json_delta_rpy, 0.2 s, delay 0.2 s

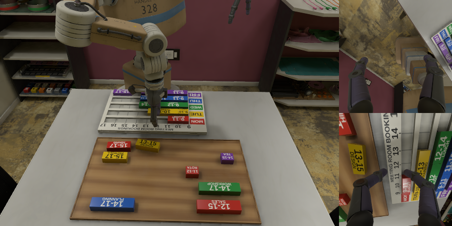R 349 -293 64, -5 7 -100, -57 82 9, 38, tips 0 -27 146, 0 27 147. L 339 241 292, 0 0 -100, 0 -100 0, 126, tips 0 75 146, 0 -74 147. Base. Camera 853 -799 661, -51 59 -63, 75 66 0

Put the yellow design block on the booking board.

{"right": {"position": {"x": 14.2, "y": -29.7, "z": -5.7}, "rotation": {"roll": -1.3, "pitch": -0.8, "yaw": -2.0}}, "left": {"position": {"x": 0.0, "y": -0.3, "z": 0.1}}}
